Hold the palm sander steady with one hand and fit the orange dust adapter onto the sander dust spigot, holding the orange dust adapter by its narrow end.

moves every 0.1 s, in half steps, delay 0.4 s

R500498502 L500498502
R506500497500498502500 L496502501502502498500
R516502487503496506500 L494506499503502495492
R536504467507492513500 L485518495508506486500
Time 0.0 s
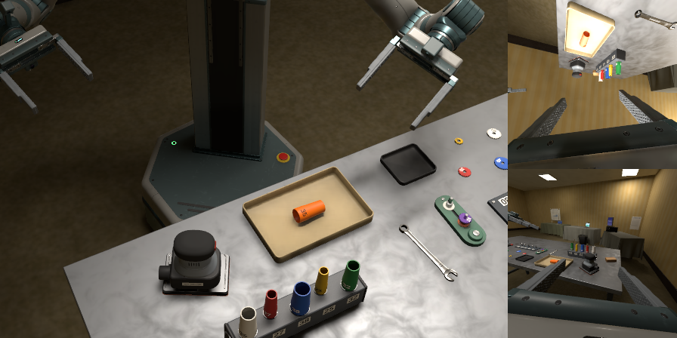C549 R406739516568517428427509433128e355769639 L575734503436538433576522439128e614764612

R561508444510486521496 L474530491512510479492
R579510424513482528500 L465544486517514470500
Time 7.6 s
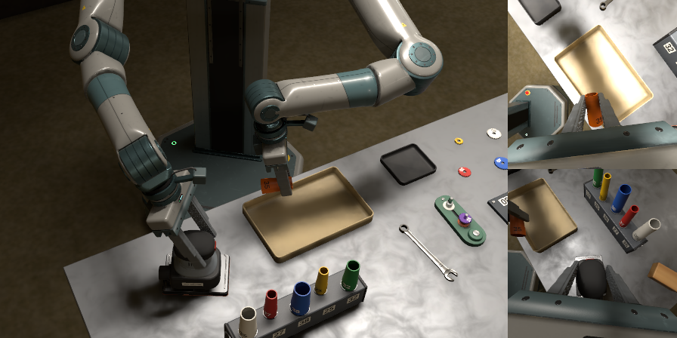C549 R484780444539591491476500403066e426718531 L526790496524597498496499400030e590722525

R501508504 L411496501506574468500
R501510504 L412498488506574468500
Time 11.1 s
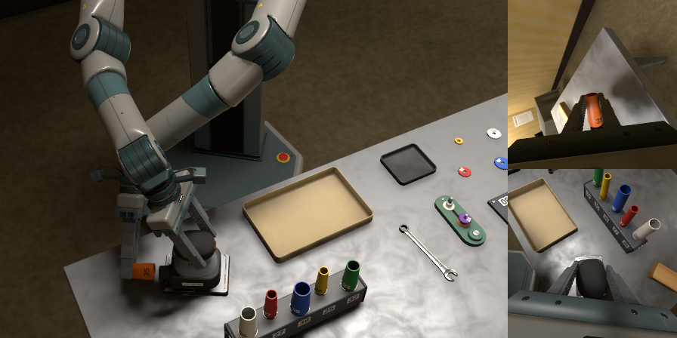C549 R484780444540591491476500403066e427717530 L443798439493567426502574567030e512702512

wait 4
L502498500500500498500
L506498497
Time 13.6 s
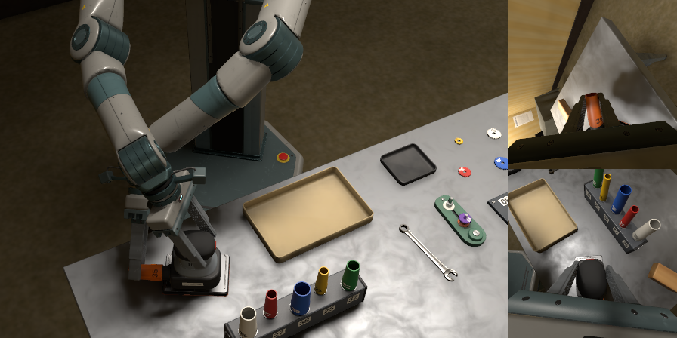C549 R484780444540591491477500403066e427717530 L447798439493567426503574567030e516701511

R486514503498514502500 L519494484500488500500
L519494484
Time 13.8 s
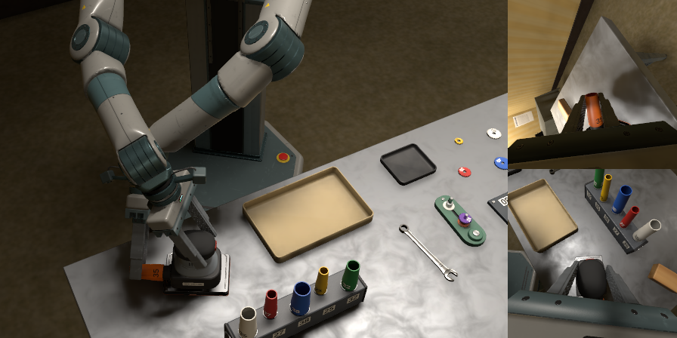C549 R485780444540591491477500403066e427717530 L448798439493567426503574567030e516700511

L518496488
R486516503500502502500 L519500503497504494500
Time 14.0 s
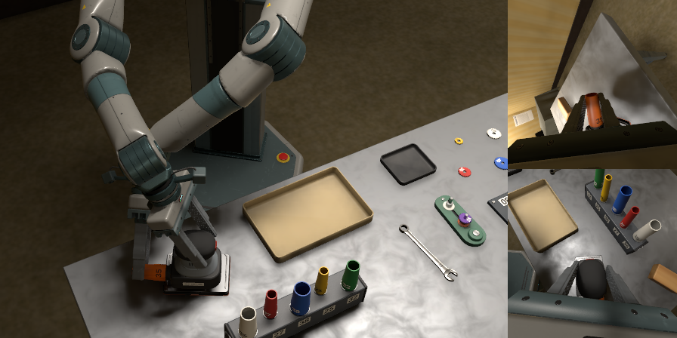C549 R485780444540591491477500403066e427717530 L449798439494567426503574567030e517700511

R487516505500492502500 L520504519498512490500
R487516505500488502500 L520506521498512488500
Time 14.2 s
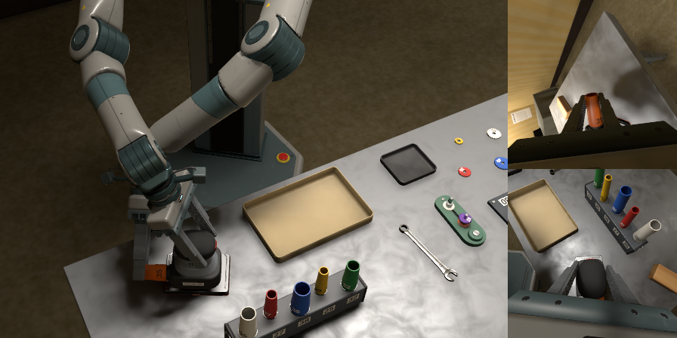C549 R485780444540591490477500403065e427718531 L449798438496567426500574567030e516700511

R487514505498492502500 L519504515499504492500
R484514501498504502500 L516498497500492498500
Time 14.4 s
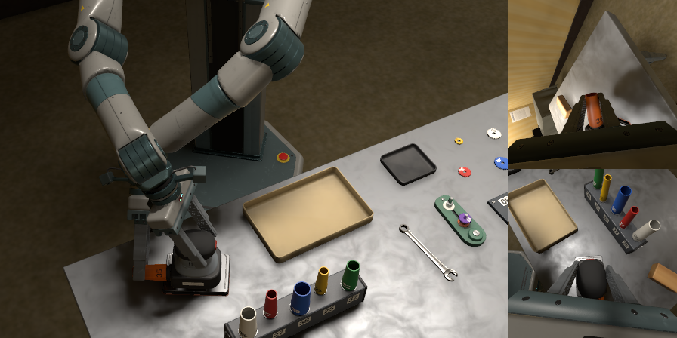C549 R485779444540591490476500403065e426718531 L449798438496567426500574567030e516701511

R482514499499516504500 L514494479501482504500
R482514499499518504500 L516492477
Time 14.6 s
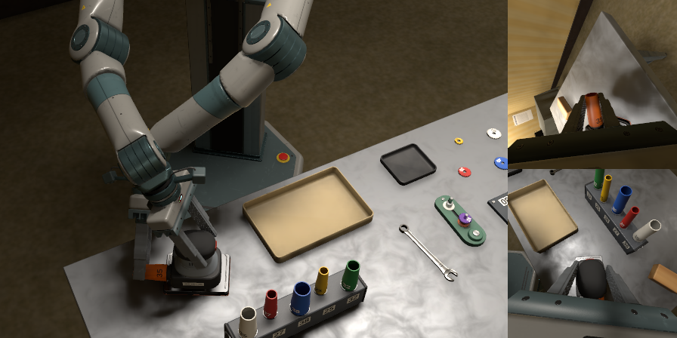C549 R485780444541591491477501403066e427717531 L450798439493567426504574567030e517700510

R484514499499514504500 L517494481
R484514503498502502500 L518498497497502496500
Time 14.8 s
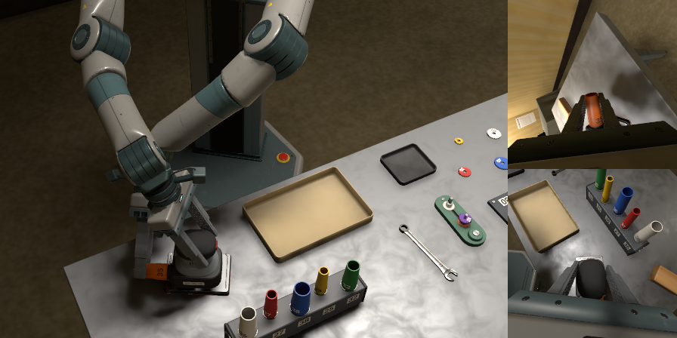C549 R485780445541591492478501402065e427717530 L450798440493566426506575566030e518700510

R487514505498492502500 L518504511496510491500
R485514505498490502500 L517504515
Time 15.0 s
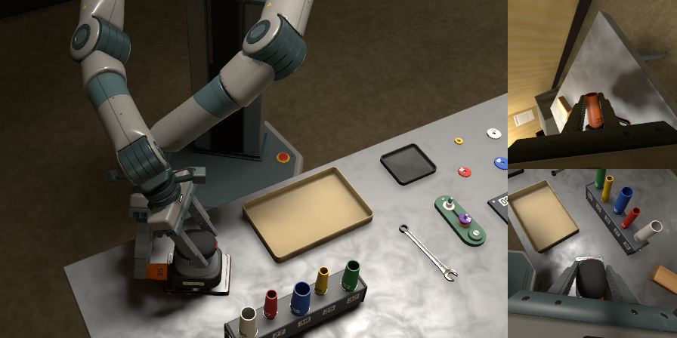C549 R485780445541591491477501403065e427717530 L450798439495567426502574567030e517700510

R484514503 L516502511
R484514501498504502500 L515498495500492498500
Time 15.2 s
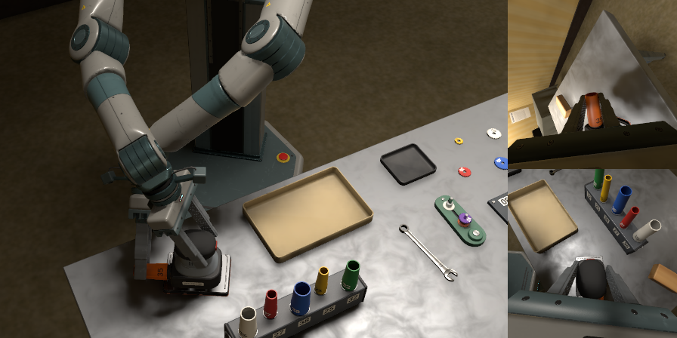C549 R485780445541591491477500403065e426718531 L450798439496568427500574568030e516700511

R482514499499514504500e495522507 L515492481501484504500
R482514499499518504500e489524506 L516492477
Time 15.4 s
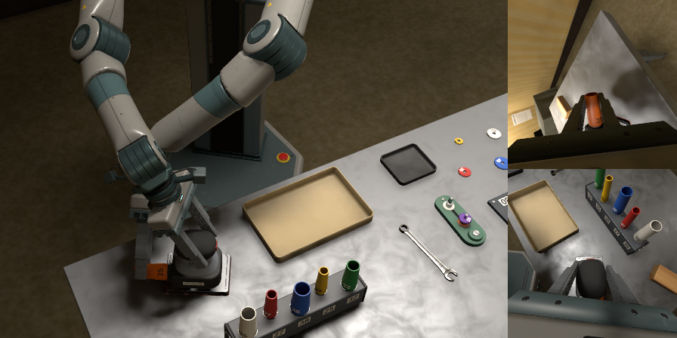C549 R485780445541591491478501403065e427717530 L450798439494567426504574567030e517700510

R484514499499516504500 L515494481
R484514503498504502500 L516498499497502496500
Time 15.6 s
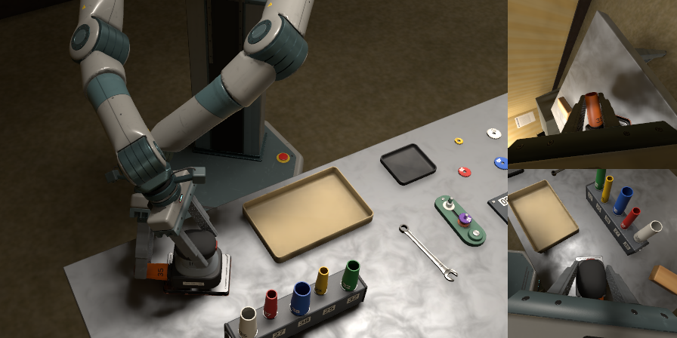C549 R485780445541591491478501402065e427717530 L450798439494567426506575566030e518699510

R487514505500492502500 L517502513496510491500
R487514505500488502500 L517504517
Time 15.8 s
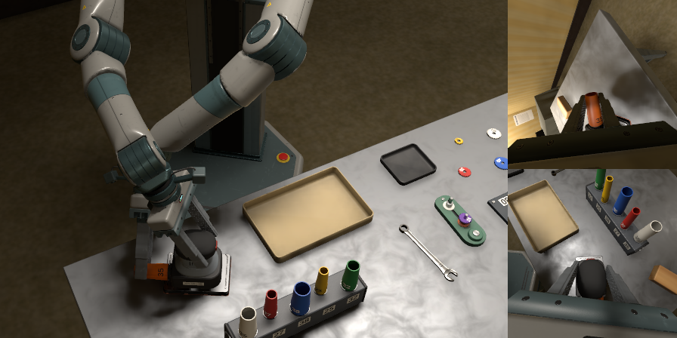C549 R485780445541591491478501403065e427718531 L450798439495567426502574567030e517700510

R485514505498492502500 L516502511
R482514503498504502500 L515498495500492498500
